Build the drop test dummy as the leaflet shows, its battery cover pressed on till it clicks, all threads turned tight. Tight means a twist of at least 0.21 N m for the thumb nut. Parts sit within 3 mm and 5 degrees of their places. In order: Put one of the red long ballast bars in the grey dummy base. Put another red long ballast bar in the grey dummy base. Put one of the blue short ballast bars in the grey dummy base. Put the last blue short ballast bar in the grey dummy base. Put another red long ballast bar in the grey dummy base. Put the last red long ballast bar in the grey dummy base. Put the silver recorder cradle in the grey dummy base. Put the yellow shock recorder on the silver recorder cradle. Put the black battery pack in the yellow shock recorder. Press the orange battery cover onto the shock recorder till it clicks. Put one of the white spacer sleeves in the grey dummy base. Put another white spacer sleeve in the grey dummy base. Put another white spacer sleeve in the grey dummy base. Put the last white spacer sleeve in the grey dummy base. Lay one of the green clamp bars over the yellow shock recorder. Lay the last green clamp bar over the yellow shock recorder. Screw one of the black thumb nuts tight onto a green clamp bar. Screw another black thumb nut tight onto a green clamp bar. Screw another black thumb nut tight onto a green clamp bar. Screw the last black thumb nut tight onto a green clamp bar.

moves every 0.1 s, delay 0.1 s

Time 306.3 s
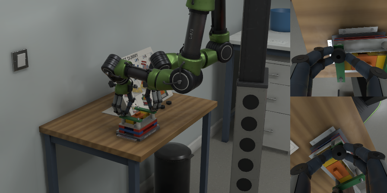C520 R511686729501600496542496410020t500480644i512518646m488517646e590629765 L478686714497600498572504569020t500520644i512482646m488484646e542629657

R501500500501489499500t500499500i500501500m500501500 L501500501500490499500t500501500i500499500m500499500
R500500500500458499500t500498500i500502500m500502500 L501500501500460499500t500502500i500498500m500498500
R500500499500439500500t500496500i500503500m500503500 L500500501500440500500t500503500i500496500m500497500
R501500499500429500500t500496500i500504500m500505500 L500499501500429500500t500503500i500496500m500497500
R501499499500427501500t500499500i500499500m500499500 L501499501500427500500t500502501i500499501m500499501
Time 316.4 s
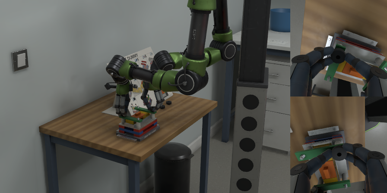C520 R511687729503600497573495432019t500481644i512516645m488518646e594628767 L478686714498600496542505591020t500519644i512482646m488484645e546630655

R501498500501537500500t500507498i500495498m500493498 L501499500t500491497i500507498m500507498
R500499500501505500500t500500499i500500499m500499500 L501499500500506499500t500499500i500501500m500501500
R500499499500473500500t500499500i500501500m500501500 L501499501500474499500t500501500i500499500m500499500
R500499499500448500500t500498500i500502500m500502500 L501499501500449500500t500502500i500497500m500497500
R500499499500433500500t500497500i500503500m500504500 L500499501500434500500t500502500i500496500m500497500
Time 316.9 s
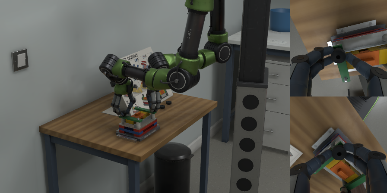C520 R511686729501600497540496408023t500479644i512518646m488519647e589629764 L478686714497600497575504566023t500522644i512481646m488482646e540629658

R501499499500426500500 L500499500500427500500i500497500
R500499500500430501500t500503500i500497500m500496499 L500499500501430500500t500497500i500503500m500504499
R500499500500440501500t500515496i500487497m500485496 L501499500501440501500t500485495i500513496m500513496
R499499500500456502500t500525490i500479493m500477492 L500499501501457501500t500475489i500521492m500521492
Rt500526487i500479491m500478491 L500499500501476501500t500474487i500521491m500521491
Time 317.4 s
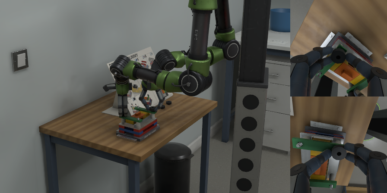C520 R511686729505600500598495479022t500479644i512518646m488518646e599627769 L478686714502600496490504599022t500521644i512482646m488482646e551630651

Rt500523489i500480492m500480492 L500499500501490501500t500476489i500519493m500520492
R500499500499497501500t500520492i500482494m500482494 Lt500478491i500518494
Rt500518493i500483494m500484494 Lt500479492i500517494m500519493
Rt500516494i500484494 Lt500480492i500516494
Rt500515495i500485495m500486495 Lt500485495i500512496m500514495
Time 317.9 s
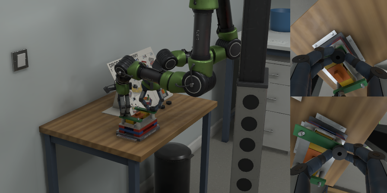C520 R511686729504600500600496501020t500481644i512518646m488517646e602626770 L478686714501600497469504595020t500520643i512483645m488483646e553630650

R500499500500502500500t500513495i500487495m500487495 L501499500500502500500t500489496i500508497m500511496
R500500500500514500500t500513496m500488496 L501499500500513500500t500490497m500510497
R500500500500529500500t500512496i500488496 L501500500500528500500
R501500500500548500500i500489496m500489496 L502500500500547500500
R501500500501562500500t500512496 L502500500500562500500t500489496
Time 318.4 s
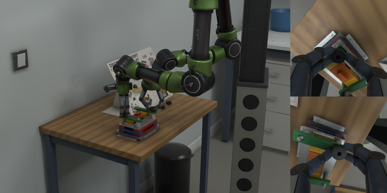C520 R511686729504600499598496482020t500480644i512517646m488517646e601627770 L478686714501600496487504599021t500520644i512483646m488483646e553630650

R501500500501571500500i500490497 L502500499500571500500
R501500500501574500500t500512496m500490497 L502500499501573500500t500487495i500510496m500511496
R502500500501566501500 L502499499501565499500t500486495i500511496m500512496
R502499500501552500500t500509497i500493498m500492498 L502499499501551499500t500489496i500509497m500509497
R501500500501521500500t500503499i500497499m500497499 L501499500500521499500t500496499i500503499m500503499
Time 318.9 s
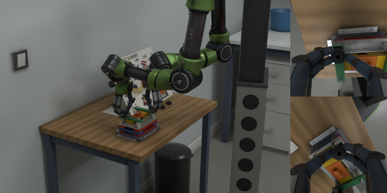C520 R511686729501600496543496410021t500480644i512517646m488517646e590629765 L478686714497600498573504568021t500520644i512483645m488483646e542629657

R500500500501490499500t500499500i500501500m500501500 L501500500500489499500t500501500i500499500m500499500
R500500499501459500500t500498500i500502500m500502500 L501500501499458499500t500502500i500498500m500498500
R500500499500440500500t500497500i500503500m500503500 L500500500499439500500t500503500i500497500m500497500
R501500499500430500500t500497500i500503500m500504500 L500499500500429500500t500503500i500497500
R501499500500427501500t500502501i500501500m500499500 L500499501500427500500t500498502i500501501m500501501
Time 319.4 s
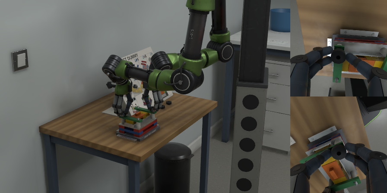C520 R511687729504600497570495428026t500477644i512521646m488520646e591629766 L478686714499600496547504588027t500523644i512480646m488480646e543629656

R500499500500435501500t500502501 L500499501501435501500t500498501
R500499500499449502500t500503501 L500499501501449501500t500497501
R499499500499480502500t500503499i500497499m500498499 L500499500501480501500t500494498i500504499m500505499
R500499500500511501500t500513495i500488497m500490497 L501499500501511501500t500485494i500512496m500513495
R501500500500542500500t500519492i500484495m500485495 L501499500501541501500t500483493i500513495m500514495
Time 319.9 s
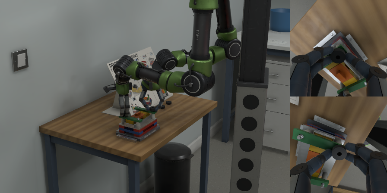C520 R511686729504600500599496490023t500479645i512521646m488519646e601627770 L478686714502600496479504598022t500520645i512482646m488481647e552630651

R501500500500561500500t500512495i500490497m500489496 L501499500501560501500t500488496i500510497m500510497
R502499501500571501500t500512496m500490497 L502499499501571500500t500492498i500507498m500507498
R502499500501573501500 L502499499501573500500
R502499500501566501500t500513495i500491497m500489496 L502499499501566499500
R502499500501552500500t500510496i500493498m500492497 L502499500500551499500t500493498i500505499m500505499
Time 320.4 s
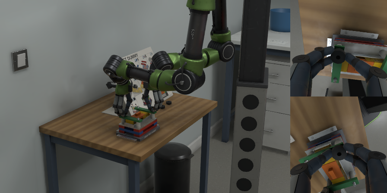C520 R511687729502600496557496418019t500481644i512518645m488517646e593629766 L478686714497600497560504580020t500520645i512483646m488483646e544629656

R501499500501521500500t500504499i500498499m500497499 L501499500500521499500t500498499i500502499m500502499
R501499499501489499500t500499500i500501500m500501500 L501499500500489500500t500501500i500499500m500499500
R500499499501458499500t500498500i500502500m500502500 L501499500500459500500t500502500i500498500m500498500
R500499499500439500500t500497500i500503500m500503500 L501499501499440500500t500503500i500497500m500497500
R500499499500429500500t500497500i500503500m500504500 L500499500500429499500t500504500i500495500m500496500
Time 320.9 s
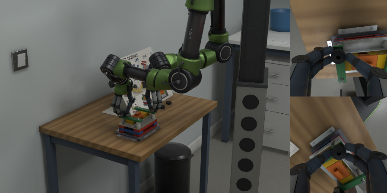C520 R511686729503600497554496416024t500478645i512520646m488518646e589629764 L478686714497600497564504577024t500522645i512481646m488481647e541629657

R501499499500427501500t500498501i500498501m500501501 L500499500500427500500t500501500i500499500m500501500
R500499500500435501500t500509498i500493499m500493499 L500499500501434501500t500491498i500507498m500508498
R500499500499449502500t500521492i500484495m500483494 L500499501501449501500t500480493i500516495m500516495
R499499500499480502500t500498500i500499500m500499500 L500499501501480501500t500499500i500500501m500500501
R500499500499512501500t500507498i500494498m500494498 L500499500501511501500t500492497i500506498m500506498
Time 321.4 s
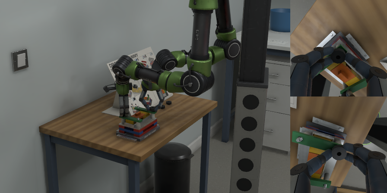C520 R511687729505600500599495490020t500481644i512517645m488517646e600627770 L478686714502600496479504598020t500520644i512482646m488483646e552630651

R501499500500542501500t500516494i500487496m500486495 L501499500500541501500t500484494i500514495m500514495
R500500500500560500500t500520492i500485495m500483494 L501500500500560500500t500482493i500516494m500515494
R501499500501571500500m500485494 L501499500501571500500t500483494m500513495
R501499500501573500500t500516494i500489496m500487495 L501499499501574500500t500486495i500513496m500512496
R501499500501566501500t500514495i500490496m500489496 L502499499501566499500t500487495i500511496m500511496
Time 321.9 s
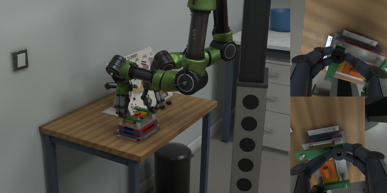C520 R511687729503600497573495432019t500481644i512516646m488516646e595628768 L478686714498600496542505591019t500519644i512482646m488484646e547630654

R501499500501552500500t500510497i500493498m500492498 L501499499501552499500t500491497i500508498m500508498
R501499500501521500500t500503499i500497499m500497499 L501499500500521499500t500497499i500503499m500503499
R501499500501490500500t500499500i500501500m500501500 L501499500500489499500t500501500i500499500m500499500
R500499499500459500500t500498500i500502500m500502500 L501499501500459500500t500502500i500498500m500498500
R500499499500440500500t500497500i500503500m500503500 L500499501500440500500t500502500i500497500m500497500
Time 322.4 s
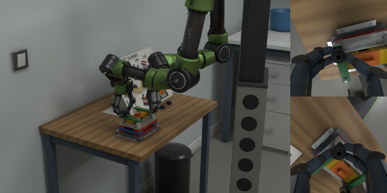C520 R511686729501600497540496408022t500479644i512518646m488518646e588629763 L478686714497600497575504566023t500521644i512481646m488483646e540629659

R500499499500429500500t500497500i500503500m500504500 L500499501500429500500t500503500i500496500m500496500
R500499500500427501500t500498501i500501500m500501500 L500499500500427500500t500502501i500499500m500499500
R500499500500435501500t500509498i500492498m500491498 L500499500501435500500t500492498i500508498m500508498
R500499500500450502500t500521492i500483494m500482494 L500499500501450501500t500480493i500517495m500517495
R500499500500480502500t500503501i500499501m500501501 L500499500501480501500t500471486i500523491m500524490
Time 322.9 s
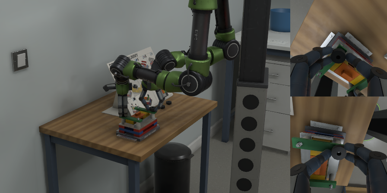C520 R511686729505600500598495479022t500479644i512518646m488518646e599627769 L478686714502600496490504599022t500521644i512481646m488482646e550630652

R500499500499511501500t500506499i500496499m500494498 L501499500501512501500t500476488i500519492m500520492
R501500500499541500500t500515494i500488496m500486495 L501499500500542501500t500478490i500518493m500518493
R501500500500561500500t500519492i500485494m500483493 L501499500500561501500t500481492i500516494m500515494
R501500500501571500500t500511495i500491496m500489496 L502499500501571500500t500483494i500515495m500514495
R502499500501574501500t500509497i500493498m500491497 L502499499501573500500t500484494i500514495m500513495
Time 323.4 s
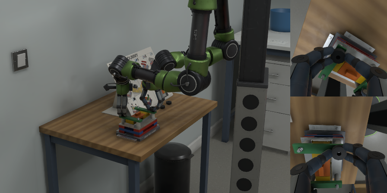C520 R511686729504600497586495449019t500481644i512517645m488517646e597627769 L478686714499600495523505597019t500519643i512482645m488484645e549630653

R502499500501566501500t500510496 L502499499501566499500i500513496
R502499500501554500500t500512496i500492498m500490497 L502499499501554499500t500485495m500512496
R501499500501534499500 L501499500500534499500t500486495i500512496
R501499500501518499500 L501499500500518499500m500511496
Rt500506498i500496498m500494498 Lt500487495i500511496
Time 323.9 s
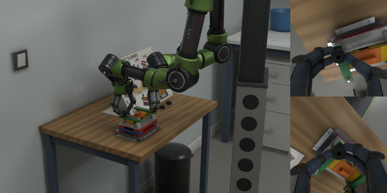C520 R511686729501600496524496403020t500480644i512517646m488517646e587629763 L478686714497600498585504553020t500520644i512482646m488484646e539629659

Rt500507498i500495498 Lt500487496m500510497
Rt500506498i500496498 Lt500488496
Li500510497
R501500500500492500500t500503499i500498499m500497499 L502499500500492500500t500494498i500505498m500505498
R501500500500479500500t500501500i500499500m500499500 L502500500500479500500t500500499i500501500m500501500
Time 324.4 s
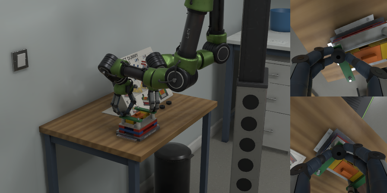C520 R511686729501600497521497402021t500480644i512517645m488517646e586630762 L478686714497600498586503550020t500520644i512482646m488484646e538628660

R501500500500461500500t500499500i500501500m500501500 L501500501500461500500t500501500i500499500m500499500
R501500500499445500500t500497500i500502500m500503500 L501500501500445500500t500502500i500497500m500498500
R500500500499433500500t500496500i500504500m500504500 L500500501500433500500t500503500i500496500m500497500
R500500500499427501500 L500500500500427500500t500503500
R500499499500431502500t500504500i500498500m500496500 L500499500501430500500t500497500i500503500m500504499
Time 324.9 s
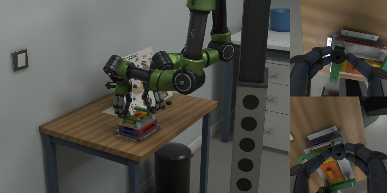C520 R511687729504600497577495436028t500476645i512520646m488521646e593629766 L478686714499600496537504593028t500523644i512479646m488480646e544629656

R500499499500440502500t500516495i500488497m500486496 L500499500501440501500t500485496i500513497m500513496
R500499499500464502500t500526489i500479493m500478492 L500499501t500474489i500521492m500521492
R500499500499496501500t500526487i500480492m500479491 L500499500501496501500t500474487i500521491m500522491
R501499500499528501500t500523489i500482493 L501499500501528501500t500477489i500520492m500520492
R501499500500552500500t500519492i500486495m500482493 L501499500500553501500t500480491i500518493m500518493
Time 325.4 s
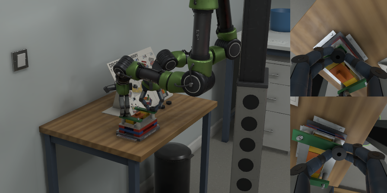C520 R511687729504600500599496487019t500481643i512516645m488517646e601627770 L478687715501600496482504598019t500519643i512482645m488484645e553630651

R501499500500567500500t500513496i500491497m500487496 L501499500500567501500t500481493i500517494m500516494
R501499500501574501500t500514495 L501498499501574500500t500483493i500516494m500515494
R501499500501570501500t500516494i500489496m500486495 L501498499501570499500t500483494i500515495m500514495
R501499500502561500500m500485494 L501498500501561499500t500484494i500514495
R501499500501537500500t500509497i500494498m500492497 L501498500501537499500t500492497i500507498m500507498
